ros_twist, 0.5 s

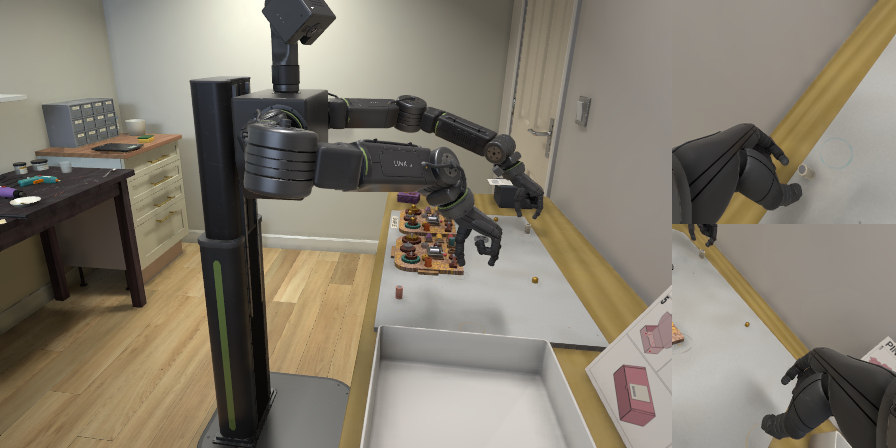R 483 -277 949, 0 1 -100, 98 18 0, 27, tips 13 12 105, 13 67 105, 6 36 63, -8 34 55, -18 32 50. L 686 213 884, -1 -1 -100, -97 25 0, 15, tips 12 -20 104, 13 -59 105, 6 -36 62, -8 -33 55, -18 -33 50. Base. Camera 348 -1101 1314, -15 93 -35, 99 16 0

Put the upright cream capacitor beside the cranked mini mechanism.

right_twist: {linear: {x: 0.000, y: 0.000, z: 0.000}, angular: {x: 0.00, y: 0.00, z: 0.00}}
right_gripper: {position: 0.028}
right_thumb: {thumb_x: 0.000, thumb_y: 0.000, thumb_z: 0.000}
right_index: {index_x: 0.000, index_y: 0.000, index_z: 0.000}
right_middle: {middle_x: 0.000, middle_y: 0.000, middle_z: 0.000}
right_ring: {ring_x: 0.000, ring_y: 0.000, ring_z: 0.000}
right_little: {little_x: 0.000, little_y: 0.000, little_z: 0.000}
left_twist: {linear: {x: 0.002, y: -0.002, z: 0.001}, angular: {x: 0.00, y: 0.00, z: 0.00}}
left_gripper: {position: 0.015}
left_thumb: {thumb_x: 0.000, thumb_y: 0.000, thumb_z: 0.000}
left_index: {index_x: 0.000, index_y: 0.000, index_z: 0.000}
left_middle: {middle_x: 0.000, middle_y: 0.000, middle_z: 0.000}
left_ring: {ring_x: 0.000, ring_y: 0.000, ring_z: 0.000}
left_little: {little_x: 0.000, little_y: 0.000, little_z: 0.000}
cmd_vel: {linear: {x: 0.000, y: 0.000}, angular: {z: 0.000}}
